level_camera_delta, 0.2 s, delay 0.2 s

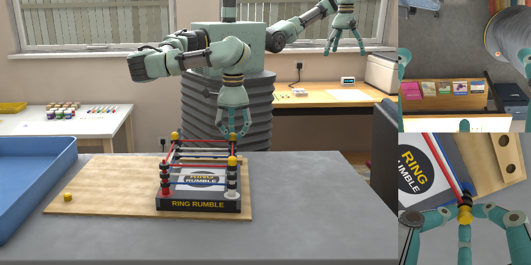R 91 370 1002, 0 100 0, 87 0 50, 21, tips 0 -18 146, 17 9 146, -16 9 146. L 576 200 1487, -1 100 0, -89 -1 -47, 142, tips 0 82 147, 71 -41 147, -71 -41 147. Base. Camera 528, -1 34 94, 100 2 0

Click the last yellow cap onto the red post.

R500484500500500500509t500496501i503502501m496502501 L500500500 B500500500
